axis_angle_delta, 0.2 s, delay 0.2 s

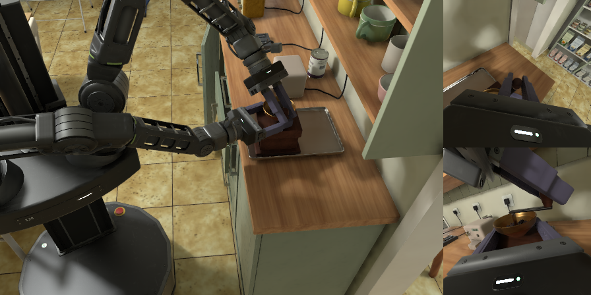R 199 652 908, 3 100 -3, 100 -3 0, 86. L 271 619 968, 76 13 -64, 17 -99 0, 23. Camera 853 70 1692, -58 34 -74, 51 86 0

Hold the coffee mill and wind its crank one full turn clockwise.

right position: -0.2 0.2 0.0; rotation: 0.71 0.24 0.66 0.8; gripper: 11.0
left position: 0.1 0.0 0.0; rotation: -0.65 0.36 0.67 0.7; gripper: 6.0
